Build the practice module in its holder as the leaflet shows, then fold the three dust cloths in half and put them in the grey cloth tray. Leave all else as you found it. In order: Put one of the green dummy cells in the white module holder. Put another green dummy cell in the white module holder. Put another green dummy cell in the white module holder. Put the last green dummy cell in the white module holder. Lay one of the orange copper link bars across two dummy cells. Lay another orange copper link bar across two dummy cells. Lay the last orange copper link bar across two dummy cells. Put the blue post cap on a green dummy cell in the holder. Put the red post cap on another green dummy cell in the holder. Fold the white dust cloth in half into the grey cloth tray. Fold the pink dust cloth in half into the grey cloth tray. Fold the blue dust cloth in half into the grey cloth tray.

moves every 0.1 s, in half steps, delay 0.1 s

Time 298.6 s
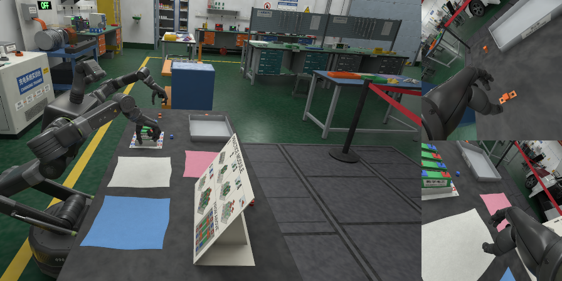C526 R438633519500600500578500562049t514515624i524579625m506579625r490540566l478539560e368611451 L422649696500600499402500482058t515497626i520407627m505442611r490459566l479461559e330633716

Li496491497m501509472
hold
Lm500500495
Lm500500498
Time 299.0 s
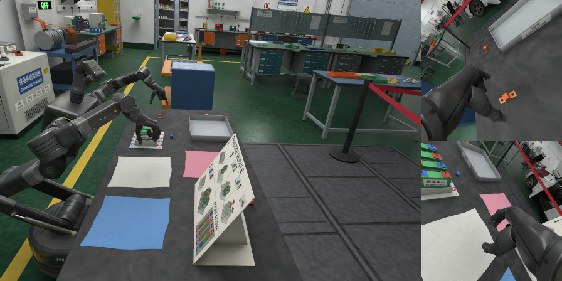C526 R438633519500600500578500562049t514515624i524579625m506579625r490540566l478539560e368611451 L422649696500600499402500482070t515512623i515398625m506456575r490459566l479461559e330633716

hold
Lt500496501i500501500
L499504498
L499508498
L499512498t500494501i500498499
L497510500t500492501i500500499
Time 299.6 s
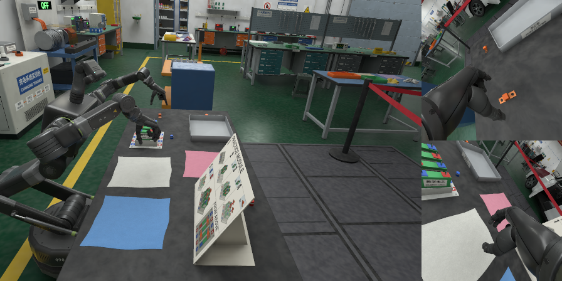C526 R438633519500600500578500562049t514515624i524579625m506579625r490540566l478539560e368611451 L422650696500600499402500482064t515509624i515403626m506456574r490459566l479461559e330633716

L497510500
L497510500t500495500
L500510500
L500510500
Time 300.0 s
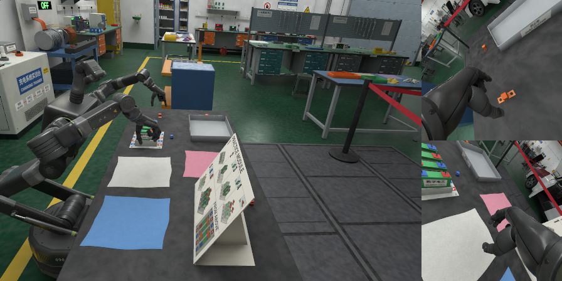C526 R438633519500600500578500562049t514515624i524579625m506579625r490540566l478539560e368611451 L422652696500600499402500482054t515501625i516407627m506456574r490459566l479461559e329634716

L499510498t500499500i500493498
L499512498t500492501i499500500m500500499r500500499l500500499
L499512498t500496500i500496498m501500500r500501501l500500501
L499510498t500496500i500502499m500500501
